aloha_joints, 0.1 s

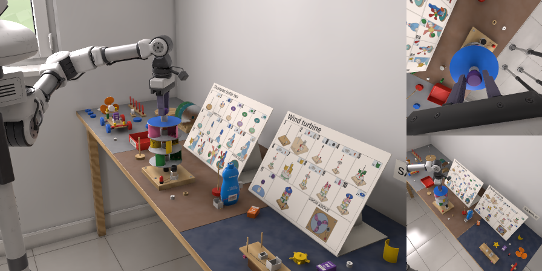R joints -40 105 76 99 72 101 3, 719 -103 252, 0 0 -100, -91 -42 0, 36. Torso joints 594. Base. Camera -275 -1141 698, 71 61 -35, 65 -76 0
[-0.694, 1.837, 1.331, 1.724, 1.262, 1.757, 0.050, 0.33, 0.594, 0.000, 0.000, 0.000]

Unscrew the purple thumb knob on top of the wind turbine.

[-0.692, 1.830, 1.327, 1.725, 1.268, 1.764, 0.606, 0.33, 0.595, 0.000, 0.000, 0.000]
